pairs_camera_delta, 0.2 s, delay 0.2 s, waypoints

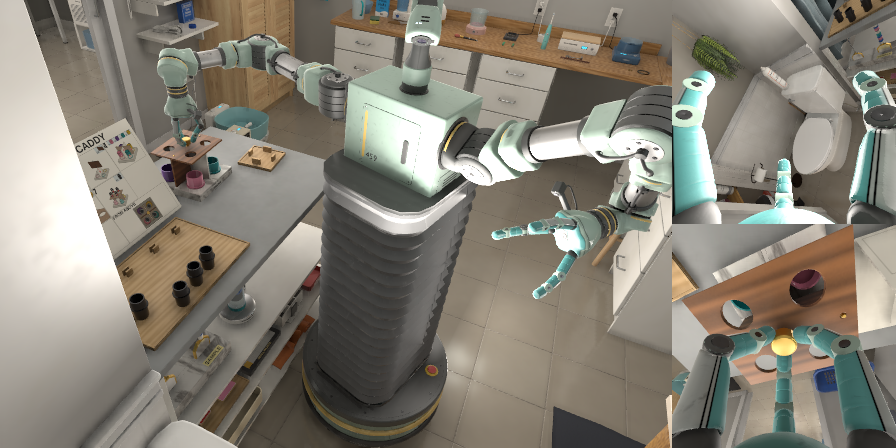R -474 -268 1476, -5 77 63, -95 16 -27, 23, tips 0 -19 146, 16 10 147, -17 10 147. L 355 52 881, -94 32 -14, -26 -37 89, 142, tips 0 82 147, 71 -41 147, -71 -41 147. Base. Camera 897, 5 -78 -63

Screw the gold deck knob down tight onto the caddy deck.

R: position x=+0 y=+0 z=+0 rotation rx=+0.4 ry=-9.6 rz=-7.2 grip=+4 thumb thumb_x=+0 thumb_y=-3 thumb_z=+0 index index_x=+2 index_y=+1 index_z=+0 middle middle_x=-2 middle_y=+1 middle_z=+0 | L: position x=+0 y=+0 z=+0 rotation rx=+0.0 ry=+0.0 rz=+0.0 | base forward=+0 left=+0 turn_left=+0.0
